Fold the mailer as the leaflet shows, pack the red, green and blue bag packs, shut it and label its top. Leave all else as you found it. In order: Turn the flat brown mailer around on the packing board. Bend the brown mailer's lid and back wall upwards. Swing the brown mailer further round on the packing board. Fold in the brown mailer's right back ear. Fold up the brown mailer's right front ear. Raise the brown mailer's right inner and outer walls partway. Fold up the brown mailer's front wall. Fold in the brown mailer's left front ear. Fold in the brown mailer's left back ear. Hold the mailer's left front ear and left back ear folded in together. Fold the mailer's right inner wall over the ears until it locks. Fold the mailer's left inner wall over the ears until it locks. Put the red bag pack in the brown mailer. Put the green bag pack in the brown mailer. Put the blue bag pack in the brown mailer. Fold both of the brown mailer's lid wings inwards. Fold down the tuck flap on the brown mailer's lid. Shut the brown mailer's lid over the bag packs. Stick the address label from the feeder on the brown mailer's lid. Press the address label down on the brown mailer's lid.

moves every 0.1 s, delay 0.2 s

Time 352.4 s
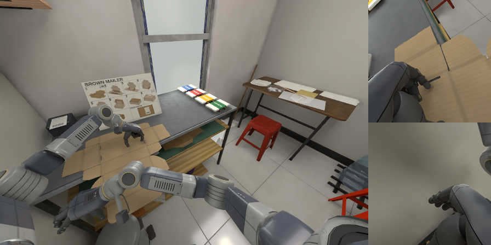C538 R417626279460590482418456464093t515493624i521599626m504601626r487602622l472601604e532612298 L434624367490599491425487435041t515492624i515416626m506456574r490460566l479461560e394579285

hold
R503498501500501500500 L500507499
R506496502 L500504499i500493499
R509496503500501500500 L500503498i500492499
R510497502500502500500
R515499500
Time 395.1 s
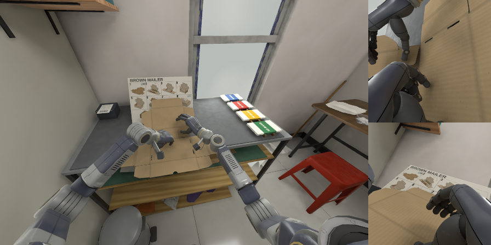C538 R498609386433552553472416548077t515499624i521591626m504591626r488590622l472593607e570625281 L475625359482596522423500436042t514492625i515414626m506456574r490460566l479461560e410605284

R533480469503495501500t500497499l500505497
R535494465505492502500t500506503i500501500 Lt505493500
R536503462507490502500t500507503 Li501498500
R536508461508488503500e495511469
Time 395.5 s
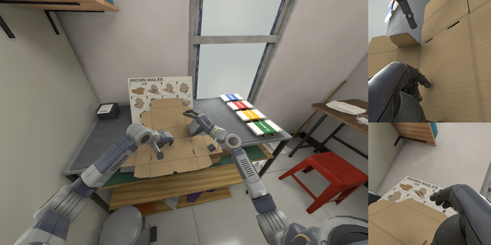C538 R511600373429549551471414542096t515483621i521605624m504606626r488606622l472603603e575629271 L475625359482596522423501436042t514492625i515415626m506456574r490460566l479461560e410605284

R536510461508487503500t500502501
R536510461508488503500
R536510461508488503500 Li501499499
R533515464508489502500
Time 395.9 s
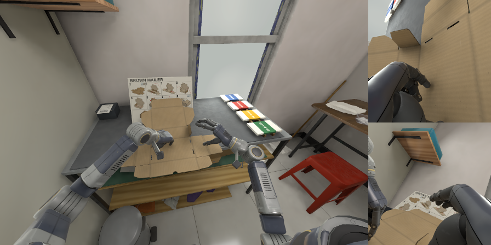C538 R526603356420541544468409526096t515487623i521604625m504606626r488606622l472602603e572633258 L475625359482596522423501436042t514492624i515414626m506456574r490460566l479461560e410605284

R526524471506491502500 Lt505493500
R515532481504493502500
R502538492
R487530497
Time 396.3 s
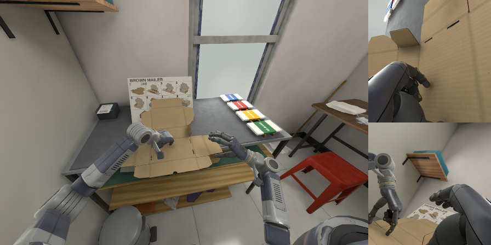C538 R537614342413534536469406513096t515488623i521604625m504606626r488606622l472602603e568634253 L475626359482596522423500436042t514492624i515414625m506456574r490460566l479461560e410605285

R472510495
R471487495 Li502500501
R482469496e499500497 Lt505492500
R484462496
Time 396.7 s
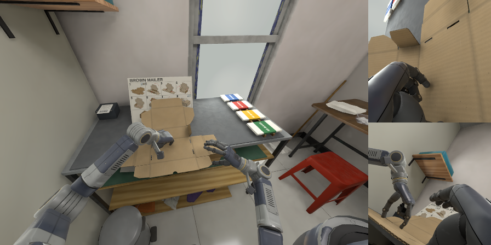C538 R528617341413534536469406513096t514486622i521604625m504606626r488606622l472602603e563636250 L475626359482596522423500436042t514492624i515414625m506456574r490460566l479461560e410605285

R478464496t501502501 Li501500501
R468474494
R462486493
R460501493t501503501
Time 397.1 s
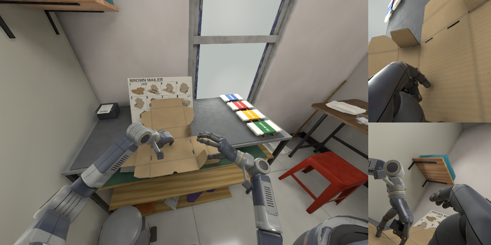C538 R518603339413535536468406513096t514486622i521604625m504606626r488606622l472602603e563636250 L475626359482596522423501436042t514492624i515414625m506456574r490460566l479461560e410605284

R462516494 Lt505491500
R470523495
R480523497t502501501
R490517499
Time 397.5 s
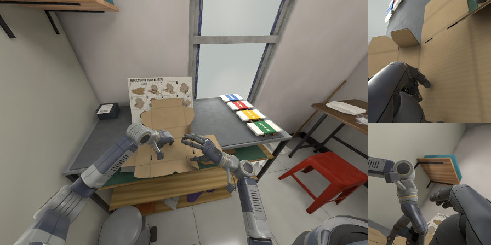C538 R503607336413534536468406513096t515489623i521604625m504606626r488607622l472602603e556637245 L475626359482596522423501436042t514492624i515414626m506456574r490460566l479461560e410605284

hold
Rt501499500 Lt505491500
Li501501500
Rt500498499
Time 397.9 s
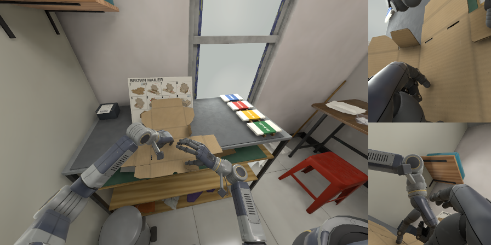C538 R500611336413534536469406513096t516490624i521604625m504606626r488607622l472602603e554637244 L475626359482596522423501436042t514492624i515414626m506456574r490460566l479461560e410605284

R502495500t500497499
R507485501
R517474502 Lt505490500
R528467504t499498499
R538471507500499500500t499500500e526497518
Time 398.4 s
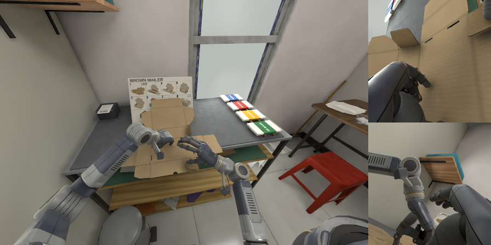C538 R504605336413534536468406513096t516488623i521604625m504606626r488607622l472603603e556637246 L475626359482596522423500436042t514492624i515414625m506456574r490460566l479461560e410605284

R545483511e530495519 Li501502500
R549497515500498501500
R550508516501498502500
R550514517501498501500 Li501502501
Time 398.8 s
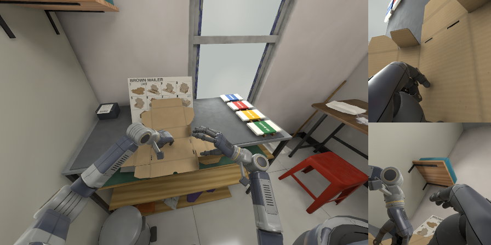C538 R522597340412534534468406513096t515488623i521604625m504606626r488607622l472603603e568635254 L475626359482596522423500436042t514492624i515414625m506456574r490460566l479461560e410605284

R549515517500497501500
R548515518500497501500e528486519 Lt505489500
R548516518500498501500e528483520
R539523515500498500500e521486518
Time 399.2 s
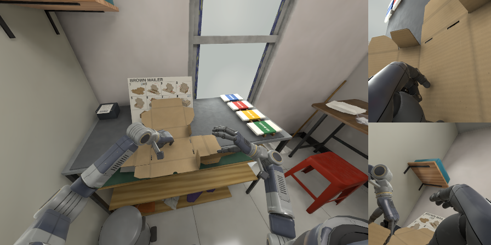C538 R544603347410532531470405510096t515488623i521604625m504606626r488607622l472603603e579630261 L475626359482596522423501436039t515490624i515415626m506456574r490460566l479461560e410605284

R522533511500499500500e510491513 Lt504493500
R502536509 Lt504496500i502501500
R485531511 Lt504498501
R477515512 Lt504500501i502500500
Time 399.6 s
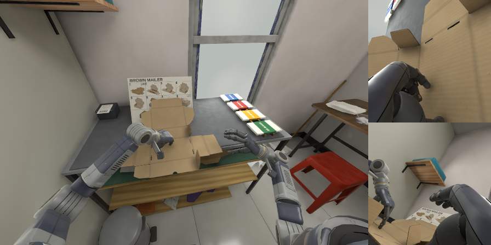C538 R555616352409530530471405510096t515488623i521604625m504606626r488607622l472603603e584626267 L475626359482596522423500436033t515484624i515416626m506456574r490460566l479461560e410605284

R475493512 Lt504502501i502500500
R479473509 Lt503504501
R485458504e503499501 Lt503505501i501499500
R486452499e504499499 Lt503506501
